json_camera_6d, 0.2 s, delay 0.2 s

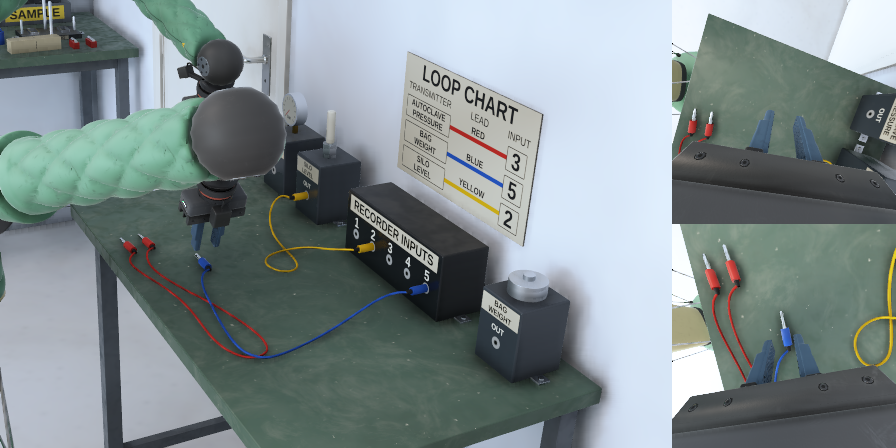R -241 31 1875, -22 72 66, 86 -17 47, 28. L -273 -157 2056, -26 72 64, 81 -21 56, 28. Camera 1704, 6 -91 -42
{"right": {"position": [-0.241, 0.031, 1.875], "rotation": [-0.452, -0.674, 0.584, 0.864, -0.168, 0.475], "gripper": 0.028}, "left": {"position": [-0.273, -0.157, 2.056], "rotation": [-0.534, -0.658, 0.531, 0.806, -0.206, 0.555], "gripper": 0.028}}

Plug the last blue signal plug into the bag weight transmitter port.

{"right": {"position": [-0.242, 0.044, 1.883], "rotation": [-0.444, -0.676, 0.588, 0.868, -0.163, 0.468], "gripper": 0.028}, "left": {"position": [-0.273, -0.157, 2.056], "rotation": [-0.534, -0.658, 0.531, 0.806, -0.206, 0.555], "gripper": 0.028}}
